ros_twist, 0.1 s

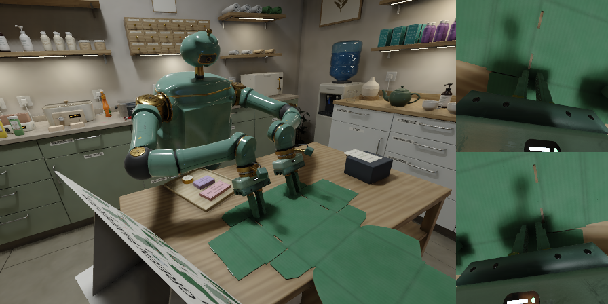R 587 -171 18, 35 -6 -93, -12 -99 1, 16. L 607 8 18, 36 -5 -93, -13 -99 0, 16. Camera 922 -597 444, -68 63 -38, 70 72 -5

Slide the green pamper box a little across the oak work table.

right_twist: {linear: {x: -0.059, y: 0.101, z: 0.000}, angular: {x: 0.00, y: 0.02, z: 0.20}}
right_gripper: {position: 0.017}
left_twist: {linear: {x: -0.099, y: 0.107, z: 0.001}, angular: {x: 0.03, y: -0.02, z: 0.21}}
left_gripper: {position: 0.016}
